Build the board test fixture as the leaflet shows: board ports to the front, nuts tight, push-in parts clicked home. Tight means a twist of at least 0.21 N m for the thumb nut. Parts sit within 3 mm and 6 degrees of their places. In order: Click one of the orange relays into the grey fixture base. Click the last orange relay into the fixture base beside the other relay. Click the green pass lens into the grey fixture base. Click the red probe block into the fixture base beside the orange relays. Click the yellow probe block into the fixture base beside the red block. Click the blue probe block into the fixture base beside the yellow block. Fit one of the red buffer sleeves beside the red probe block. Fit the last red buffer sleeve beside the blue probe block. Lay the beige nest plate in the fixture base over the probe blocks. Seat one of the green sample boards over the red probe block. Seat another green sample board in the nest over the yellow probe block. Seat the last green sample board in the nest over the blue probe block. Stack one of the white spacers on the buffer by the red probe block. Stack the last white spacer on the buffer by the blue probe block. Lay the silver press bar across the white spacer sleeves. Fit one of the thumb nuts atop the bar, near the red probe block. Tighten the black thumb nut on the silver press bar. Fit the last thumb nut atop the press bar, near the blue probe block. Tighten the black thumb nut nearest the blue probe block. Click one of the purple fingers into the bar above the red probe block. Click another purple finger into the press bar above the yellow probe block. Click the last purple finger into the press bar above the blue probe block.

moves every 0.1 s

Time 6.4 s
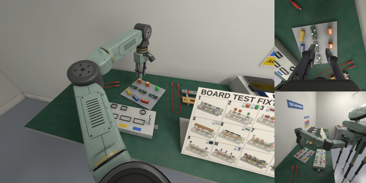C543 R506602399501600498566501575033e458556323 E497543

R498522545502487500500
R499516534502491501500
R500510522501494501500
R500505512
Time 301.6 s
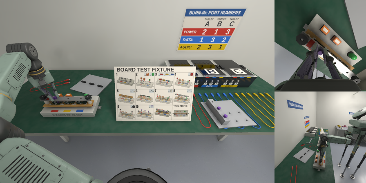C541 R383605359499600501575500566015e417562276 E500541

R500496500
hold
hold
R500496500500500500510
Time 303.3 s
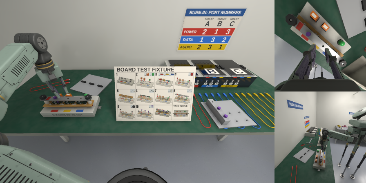C541 R403596356498600501575501566028e416556268 E500541

R554500491
R556500491
R556500490499499499500
R555500491
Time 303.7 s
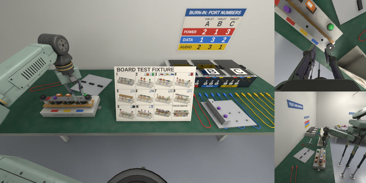C541 R426596352498600501574501567028e415555264 E500541

R555501491
R555501492
R555501492500499499500
R556500492
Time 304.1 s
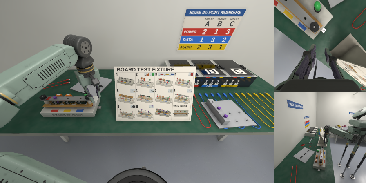C541 R449596348498600501574501568028e416552266 E500541

R555500492e508489514
R555501492e509488516
R555502493
R555502493500499499500
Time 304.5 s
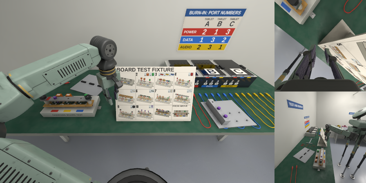C541 R472597345498600501573501568028e420548272 E500541

R557502494
R556502494e514504535
R555503495e516506537
R555503496e522498536
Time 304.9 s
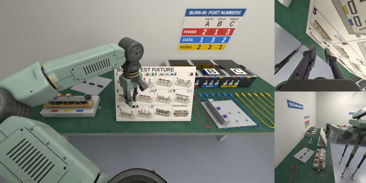C541 R495598342498600501573501569028e426547286 E500541

R555503496500499499500e525500538
R557503496500499499500e528507543
R555504497e532503540
R555505498e537498537
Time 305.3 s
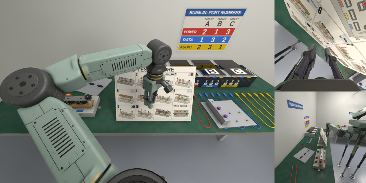C541 R519599341498600500572501569028e438547303 E500541

R555505499e538508539
R554505501500499499500e541510537
R555506501e544503531
R555506502e546498526
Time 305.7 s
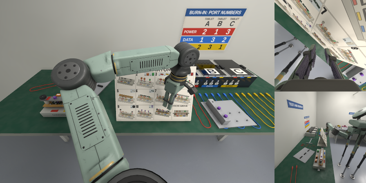C542 R542601341498600500571501570028e456548318 E500541

R554506503
R554507505
R554508505501499500500
R555508506
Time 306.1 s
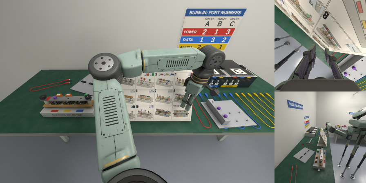C541 R566604342498600500571502570028e478548327 E500541

R553508508501499499500
R553509510
R553510511
R553511513
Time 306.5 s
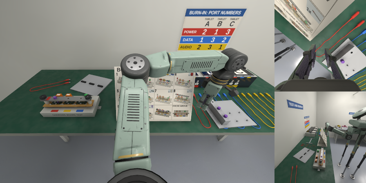C541 R588608346498600500570501571028e501551331 E500541

R551512514
R549512515501499499500
R545511515
R535508512
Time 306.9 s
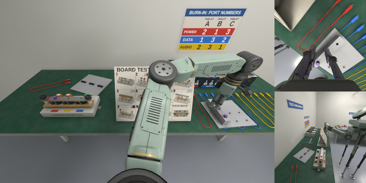C541 R609613351498600500570502572028e523557329 E500541

R523506509
R510503506
R503501504
hold
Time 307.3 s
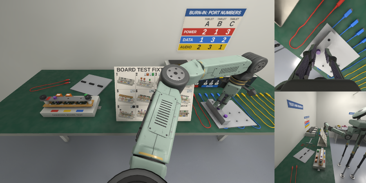C541 R616615354498600500570501572028e530559328 E500541

hold
hold
R501502495
R502506490
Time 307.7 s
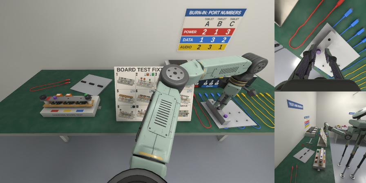C541 R616615352499600501570500572028e530559328 E500541

R501509492
R500510497
hold
R500502500
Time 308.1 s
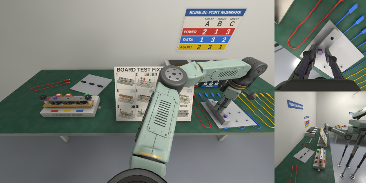C541 R616618351499600501570500572028e529560328 E500541

R500500500
R500500500500500500472
hold
hold
hold
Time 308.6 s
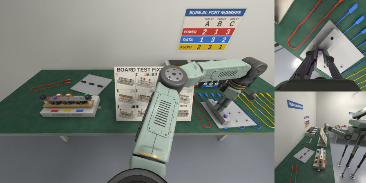C541 R616618351499600501570500572015e529560328 E500541

hold
hold
hold
hold
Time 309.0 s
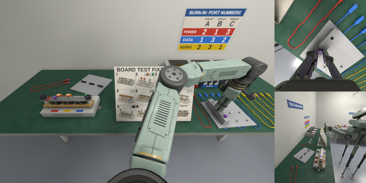C541 R616618351499600501570500572014e529560328 E500541

hold
hold
R500489500
R500477500
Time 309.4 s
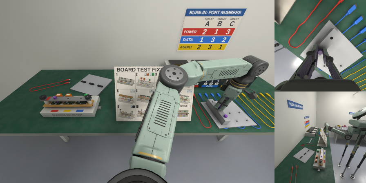C541 R616615351499600501570500572014e529560328 E500541

R500469500
R499468499
R492468497
R481470495
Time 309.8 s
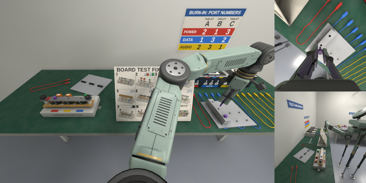C541 R614602350499600501570500572014e529553326 E500541

R465478492500499501500
R452486490
R445491489
R445491489499499501500
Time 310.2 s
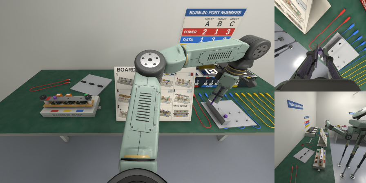C541 R594596346499600502569499572014e509547329 E500541

R446491490
R446491491
R445492493
R446493494499499501500
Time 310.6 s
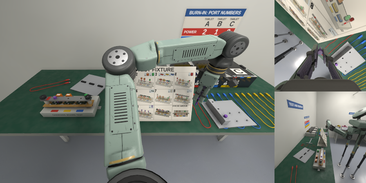C541 R571592342498600502568500573014e486544327 E500541

R445493495
R445494495
R445495496499499500500
R445495498e452502477
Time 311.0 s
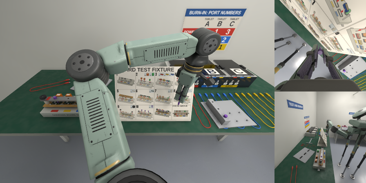C541 R547590340499600502567500574014e464543320 E500541

R444496499
R444496499
R444497500499499501500
R445497501
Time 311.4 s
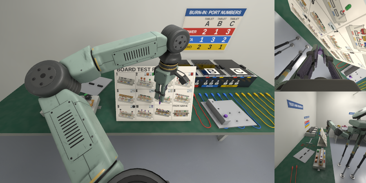C541 R524588340498600501567500575014e445546308 E500541

R444498502
R443498503500499501500
R443499504e469503463
R445499504e474495460
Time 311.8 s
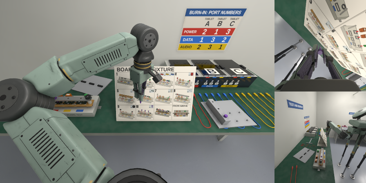C541 R500587341498600501566500575014e430550295 E500541

R444498505e476500462
R444498505500499500500e480506467
R444499506e484499465
R444499507e487496466
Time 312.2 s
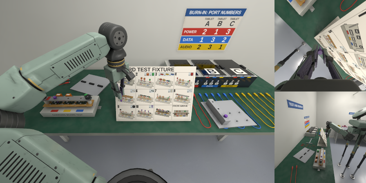C541 R476586343498600501565500576014e421551279 E500541

R445498507500499501500
R445499508e492499476
R444499508e495494476
R446498508e497496482
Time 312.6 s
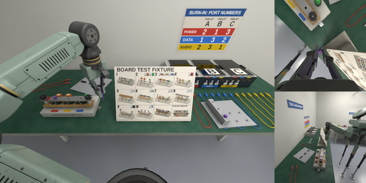C541 R453586347498600501565500576014e418550268 E500541

R445498509501499501500
R445499510
R446500510500499501500
R446500510
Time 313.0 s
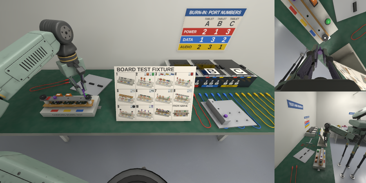C541 R429585350498600501564500577014e416552265 E500541

R446500511
R446501512500499501500
R449504512
R455508510501499501500
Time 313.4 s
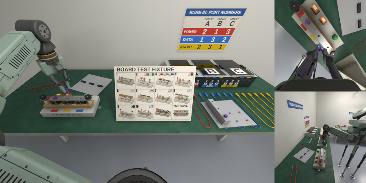C541 R407586355499600500563501578014e417553269 E500541

R471514507
R488517504
R498512502
R501504501
